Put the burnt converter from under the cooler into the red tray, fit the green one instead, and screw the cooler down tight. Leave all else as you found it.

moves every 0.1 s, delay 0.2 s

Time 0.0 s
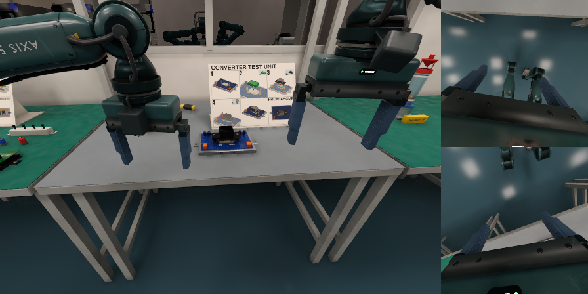C533 R546538316500600500401500511110e606497271 L470555321500600500599500488110e401511296 E507533

hold
R500497500 L500497500
R500491500e500491500 L500491500e500491500
R500482500e500482500 L500482500e500482500
R500476500e500477500 L500476500e500477500
R500474500e499477500 L500473500e501477500
R500476500e499478500 L500476500e500478500
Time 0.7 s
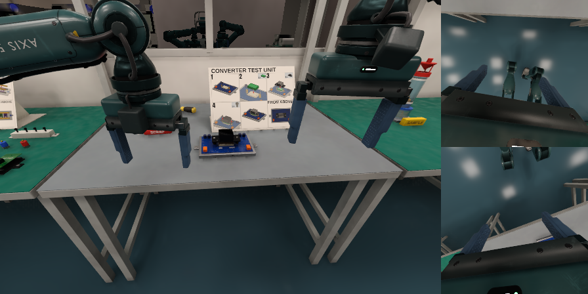C533 R546538316500600501401500511110e606498271 L470554321500600500599500488110e401512296 E507533

R500479500e500479500 L500479500e500479500
R500482500e501480500 L500483500e499480500
R500489500e502484500 L500489500e499484500
hold
hold
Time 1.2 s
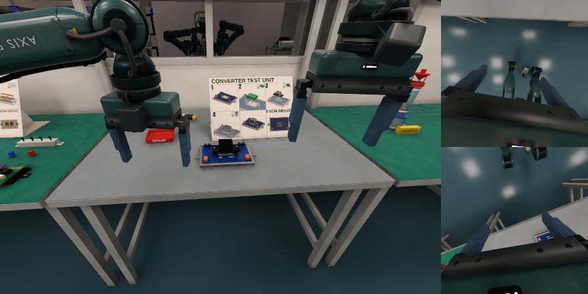C533 R546538316500600501401500511110e606497271 L470555321500600500599500488110e401511296 E507533

hold
hold
hold
B502501501
R500500500 B510503503
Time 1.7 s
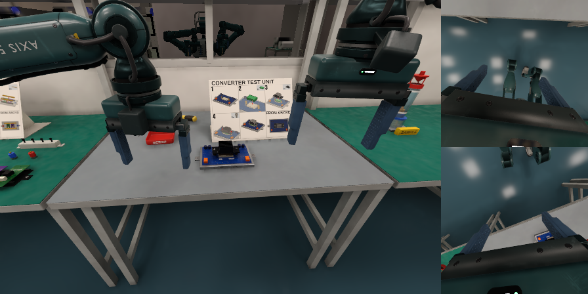C533 R546538316500600500401500511110e606497271 L470555321500600500599500488110e401511296 E507533

B520506507
B531509511
B540512514
B549514517
B555517519
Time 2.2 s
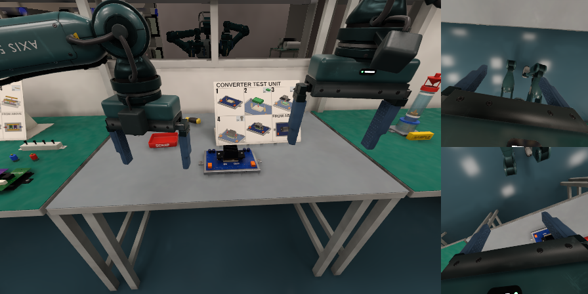C533 R546538316500600501401500511110e606497268 L470555321500600500599500488110e401511295 E507533

L500501501 B559518521
B562519522
B564520523
B564520522
B562519521
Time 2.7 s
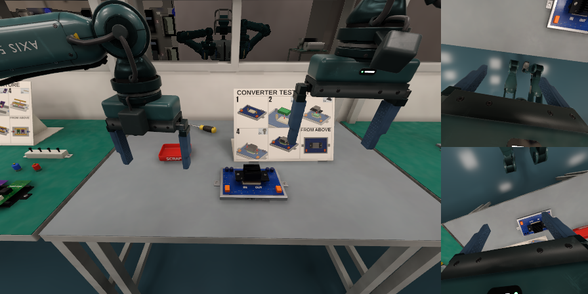C533 R546538316500600501401500511110e606497271 L470555321500600500599500488110e400511296 E507533

B557518520
B551516518
B544513516
B536511513
B527508510
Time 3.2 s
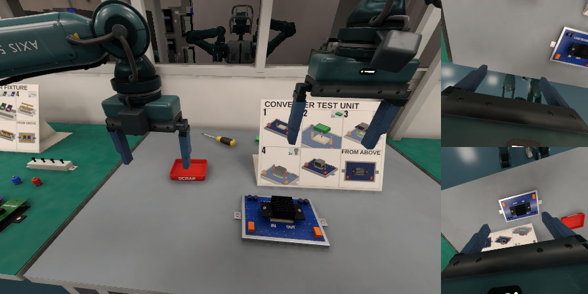C533 R546538316500600500401500511110e606497270 L470555321500600500599500488110e401511296 E507533

B516505506
B506502502
hold
hold
hold
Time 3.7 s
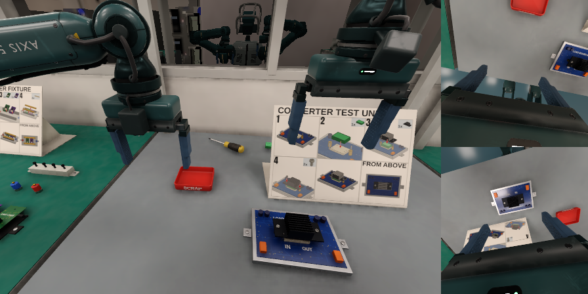C533 R546538316500600500401500511110e606497271 L470555321500600500599500488110e401511296 E507533

hold
E498503
E489516
E478534
E471543
E477535
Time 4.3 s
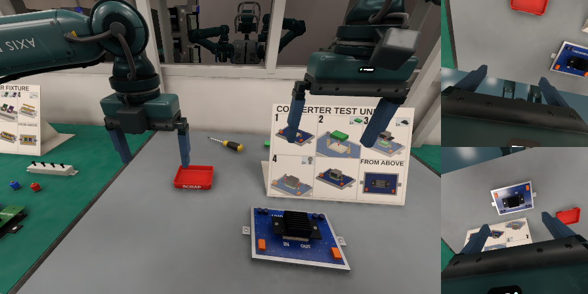C534 R545538317500600500401500510110e605497272 L469555321500600500599500490110e400511295 E506534

hold
hold
hold
hold
hold
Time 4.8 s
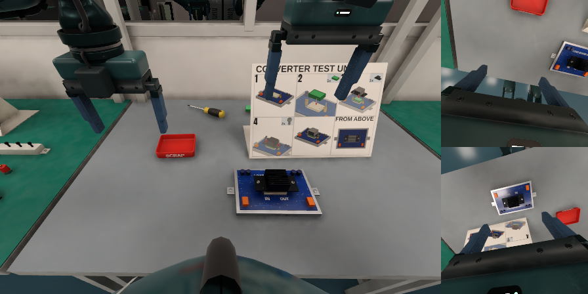C543 R536535322500600500400500500110e600494284 L460552318500600500600500500110e394508286 E500543

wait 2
B499500497
B499501490
B499501482
B499502474
B499502466
B498503459
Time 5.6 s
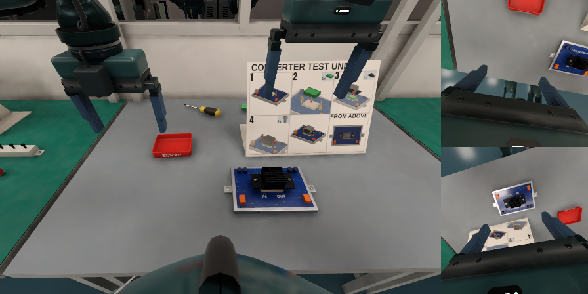C543 R536535322500600501400500500110e600494284 L460552318500600500600500500110e394508286 E500543

B498504452
B498504446
B498504440
B497505436
B497505430
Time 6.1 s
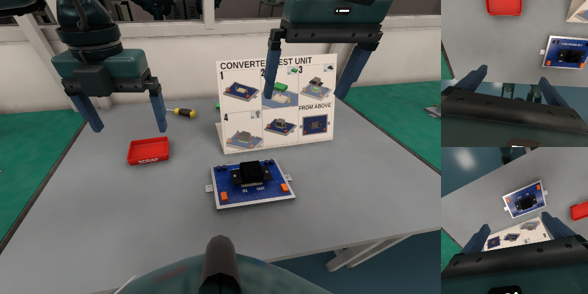C543 R536535322500600501400500500110e600494284 L460552318500600500600500500110e394508286 E500543

B497505426
B497506422
B497506420
B497506418
B497506417
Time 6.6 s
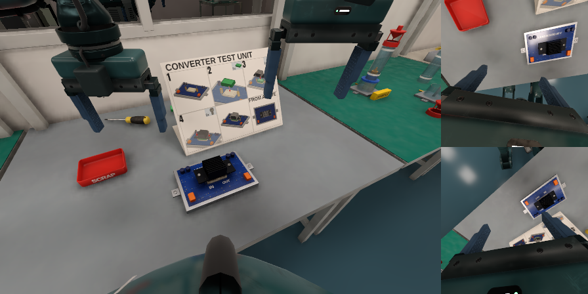C543 R536535322500600500400500500110e602494281 L460552318500600500600500500110e395508289 E500543

B497507416
B496507416
B496506417
B497506418
B497506422
